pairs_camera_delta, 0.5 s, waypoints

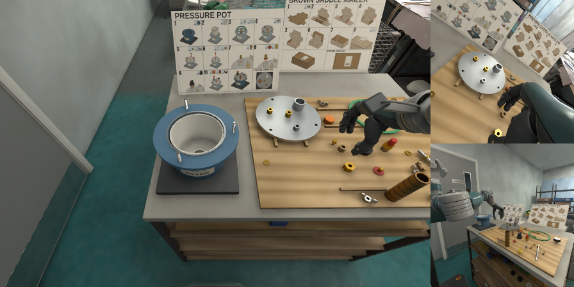R 315 -11 459, 0 62 79, 10 -78 61, 49, tips 15 15 124, 24 79 125, 6 79 125, -10 40 66, -21 39 60. Base. Head 0 52. Camera 537, 0 -62 -78

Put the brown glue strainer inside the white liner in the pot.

position x=+156 y=+60 z=-24 rotation rx=-0.3 ry=+12.7 rz=+15.1 grip=+1 thumb thumb_x=+0 thumb_y=-1 thumb_z=+1 index index_x=+0 index_y=+0 index_z=+0 middle middle_x=+0 middle_y=+0 middle_z=+0 ring ring_x=+0 ring_y=+0 ring_z=+0 little little_x=+0 little_y=+0 little_z=-1
